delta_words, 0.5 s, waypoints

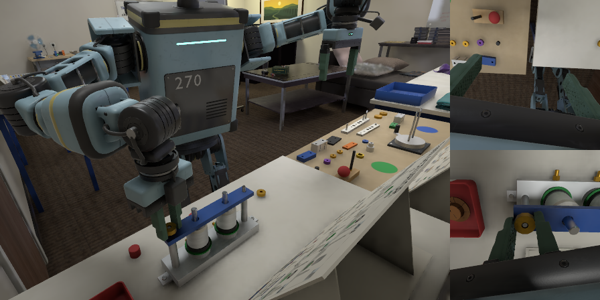R -119 339 366, 0 100 0, 57 0 82, 26. L 326 149 780, 0 100 0, -86 0 -51, 110. Base. Camera 462, -2 45 90, 100 4 0

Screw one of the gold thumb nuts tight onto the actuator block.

R up 1 cw 67 close 26 L right 0 B500500500
